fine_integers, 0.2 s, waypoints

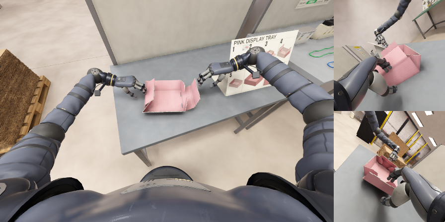R 556 -219 126, 0 36 -93, -1 93 36, 55, tips 15 12 125, 23 82 126, 6 82 125, -10 40 66, -22 39 59. L 554 142 63, 0 -49 -87, 0 87 -49, 50, tips 15 -15 124, 25 -82 125, 6 -79 126, -10 -40 66, -21 -39 60. Base. Camera 115 -3 554, 55 -1 -84, -2 -100 0
55633,-21872,12595,-111,30855,5734,5539,1522,1177,12478,2335,8218,12561,625,8214,12530,-1015,4024,6608,-2152,3924,5939,55423,14150,6315,-79,30400,-7877,5032,1476,-1502,12448,2452,-8191,12501,628,-7877,12557,-960,-4014,6606,-2138,-3916,5974,0,0,0

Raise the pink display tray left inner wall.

55940,-21664,12399,-110,30848,5747,5525,1536,1157,12477,2338,8213,12561,626,8174,12529,-1050,4045,6567,-2110,3852,5931,55674,14732,4282,-195,30597,-7071,3570,1502,-1519,12464,2092,-4904,11702,623,-7845,12525,-964,-4012,6615,-2115,-3917,6000,1,0,-2
